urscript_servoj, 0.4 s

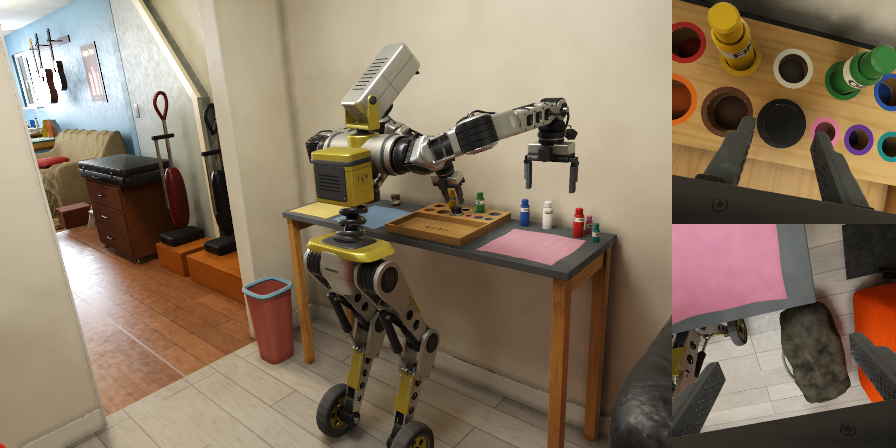R joints 59 124 -53 110 109 -93 -8, 207 -534 239, 0 0 -100, 0 -100 0, 110. L joints 100 -2 -109 95 -107 73 -78, 434 -77 94, 42 0 -91, -1 -100 0, 50. Torso joints 381. Base. Camera -1152 -1114 598, 65 70 -29, 71 -70 -9
servoj([1.0271, 2.1667, -0.9287, 1.9275, 1.9090, -1.6286, -0.1327]) # right
rq_move(0) # right
servoj([1.7484, -0.0276, -1.9101, 1.6622, -1.8680, 1.2741, -1.3694]) # left
rq_move(139) # left
set_torso([0.381])
set_base([0.000, 0.000, 0.0000])

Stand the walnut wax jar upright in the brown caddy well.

servoj([1.0271, 2.1669, -0.9274, 1.9287, 1.9092, -1.6292, -0.1314]) # right
servoj([1.7544, -0.0058, -1.9110, 1.6827, -1.8689, 1.2729, -1.3710]) # left
set_base([0.000, 0.000, 0.0001])
